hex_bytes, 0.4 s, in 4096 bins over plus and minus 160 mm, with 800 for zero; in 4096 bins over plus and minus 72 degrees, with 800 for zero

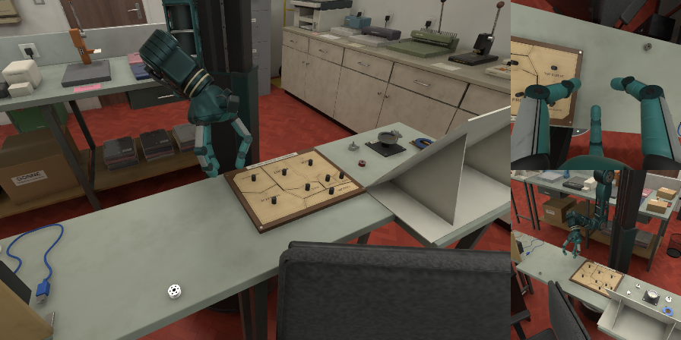R -78 323 454, 13 92 -37, -99 9 -13, 53, tips 0 -35 152, 30 18 152, -30 17 152. Base. Camera 463, -2 60 80, 100 3 0

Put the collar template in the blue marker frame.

done
